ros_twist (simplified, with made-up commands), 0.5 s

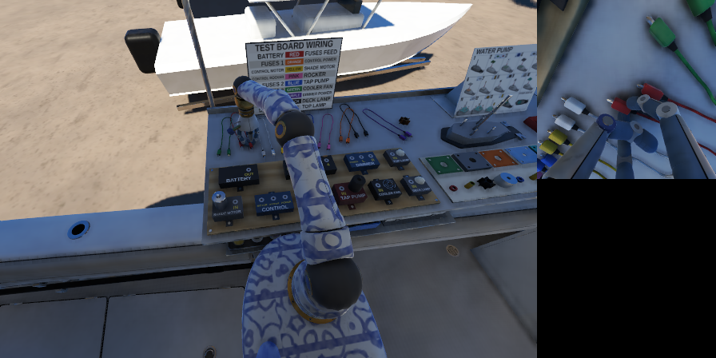R 655 132 17, -9 -1 -100, 98 16 -9, 19, tips 0 29 102, 12 2 144, -12 2 144. Base. Head -8 55. Camera 12 141 649, 57 -8 -82, -14 -99 0

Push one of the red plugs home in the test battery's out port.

twist: {linear: {x: -0.001, y: 0.001, z: 0.057}, angular: {x: 0.02, y: -0.07, z: -0.02}}
gripper: {position: 0.015}
thumb: {thumb_x: 0.000, thumb_y: -0.002, thumb_z: -0.002}
index: {index_x: 0.000, index_y: 0.000, index_z: 0.000}
middle: {middle_x: 0.000, middle_y: 0.000, middle_z: 0.000}
cmd_vel: {linear: {x: 0.000, y: 0.000}, angular: {z: 0.000}}
head: {pan: 0.00, tilt: 0.00}
